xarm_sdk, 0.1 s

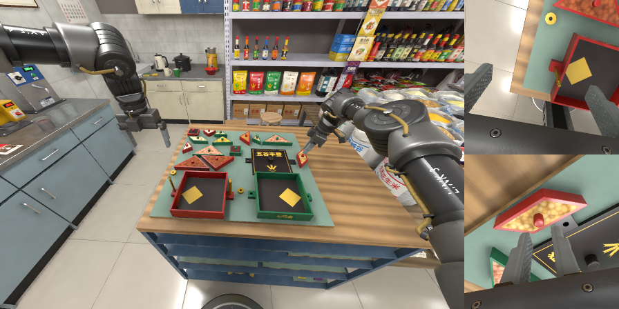R 722 -360 89, 11 25 -96, -91 41 0, 24. L 565 286 244, 0 0 -100, 0 -100 0, 110. Base. Camera 134 0 572, 75 0 -66, 0 -100 0
right.set_servo_cartesian([722.3, -359.7, 88.7, 179.9, 16.0, -114.3])
right.set_gripper_position(183)
left.set_servo_cartesian([565.0, 286.0, 243.9, -180.0, 0.0, 0.0])
left.set_gripper_position(850)
base.move(0.0, 0.0, 0.0)

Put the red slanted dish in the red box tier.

right.set_servo_cartesian([722.8, -359.5, 87.8, 180.1, 16.0, -114.1])
left.set_servo_cartesian([564.9, 286.0, 243.9, -180.0, 0.0, 0.0])
